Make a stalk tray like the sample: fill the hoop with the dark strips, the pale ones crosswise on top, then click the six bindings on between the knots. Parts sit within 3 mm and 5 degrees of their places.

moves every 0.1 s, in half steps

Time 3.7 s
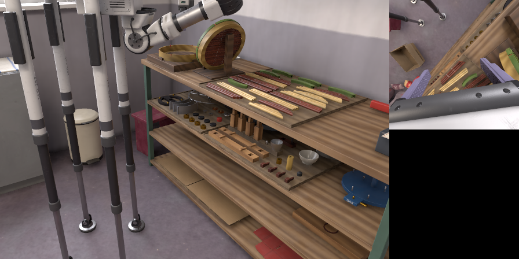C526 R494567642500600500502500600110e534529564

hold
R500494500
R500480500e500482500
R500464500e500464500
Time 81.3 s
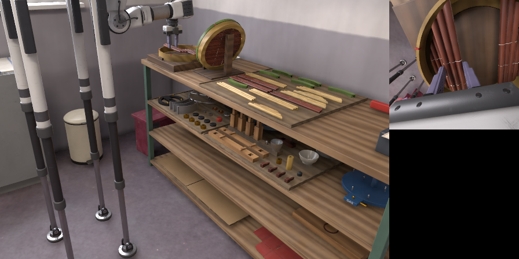C526 R474616762500600500582500557038e492549675

R498510496
R499520498
R500528500
R500536500
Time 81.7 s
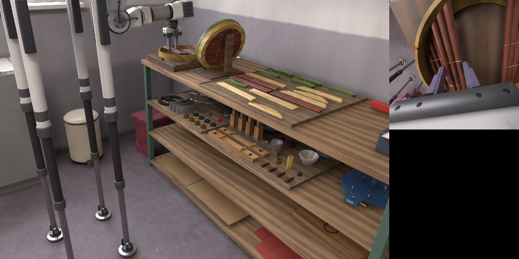C526 R474620762500600500582500557038e492551675

R500534500
R497530499
R491518493
R482510488
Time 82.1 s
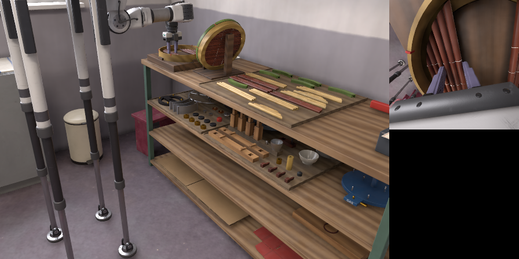C526 R473626761500600500582500557038e492554675

R481502486
R484500487
R491500493
hold
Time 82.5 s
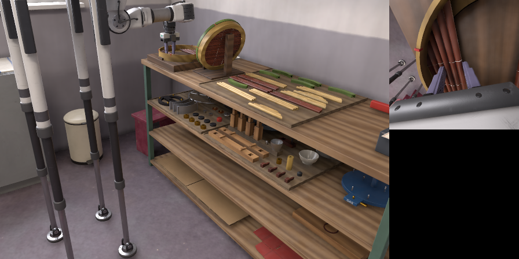C526 R470626759500600500582500557038e493553674

hold
hold
R500500500500500500510
R500500500500500500504
hold
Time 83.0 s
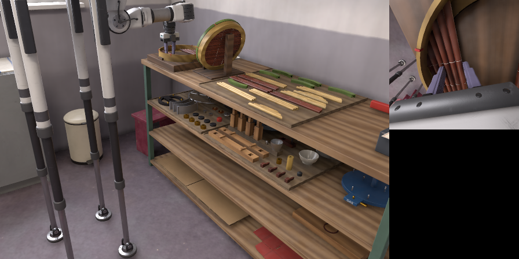C526 R470626759500600500582500557039e493553674

hold
hold
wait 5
R502500499
hold
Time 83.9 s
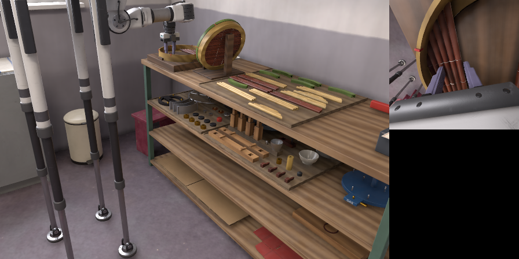C526 R470626759500600500582500557042e493553674

hold
hold
R500488500
R500474500
R503460501
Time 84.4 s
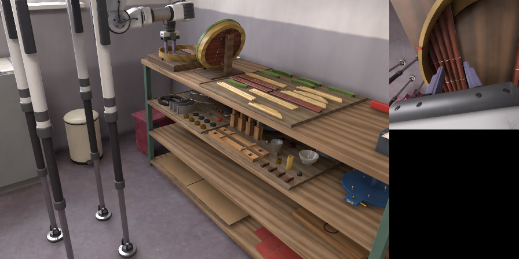C526 R470624759500600500582500557042e493552673

R505456502
R506452504
R506452498500500500507
R499458470
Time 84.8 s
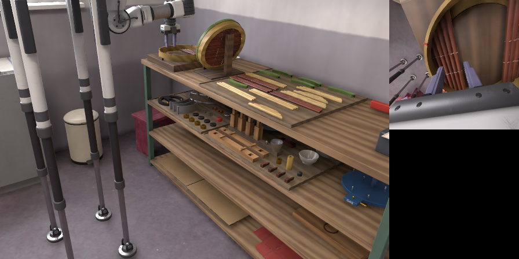C526 R471614759500600500582500557042e493547673

R492466434
R490478398
R493490378e548486400
R497498367498500501500e546496390
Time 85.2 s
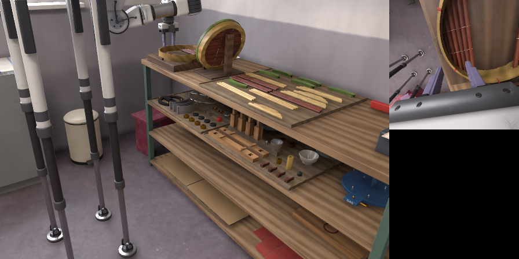C526 R469609738500600501582499557049e501543658

R502502363e539496384
R510502362
R517502363
R526502368
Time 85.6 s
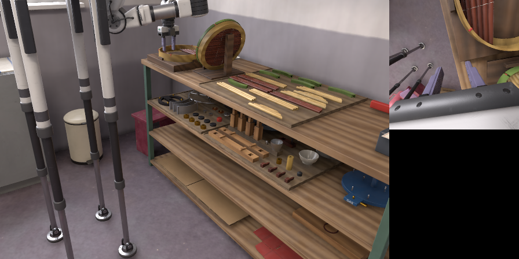C526 R471609711500600501582499557049e508541633

R535502369
R545500373
R555500376
R564500383
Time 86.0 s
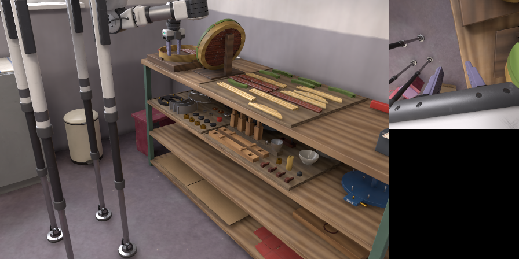C526 R481609686500600501582500557049e507540604

R572502386
R582502395
R591502400
R598500408
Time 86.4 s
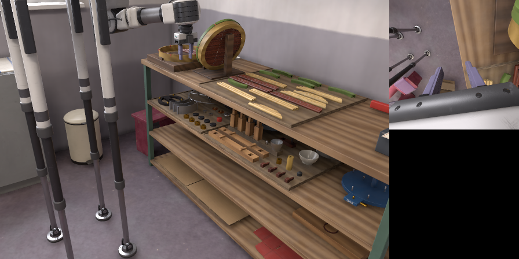C526 R498610664500600500582500557049e497541577

R604500416
R610500425
R614500429
R617500437
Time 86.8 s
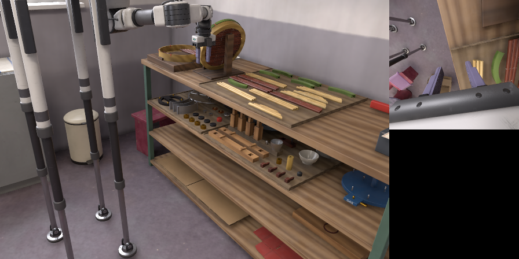C526 R520610649499600500582501557049e489543566

R617500443
R607502454
R591504465
R564508478
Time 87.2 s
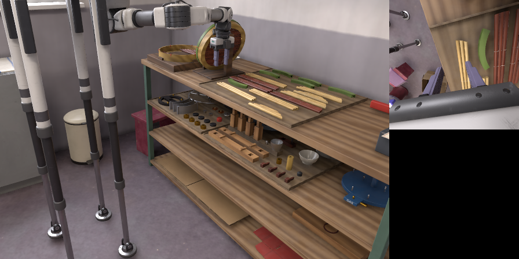C526 R540610639499600500582501557049e490545566

R540510488
R518508497
hold
hold
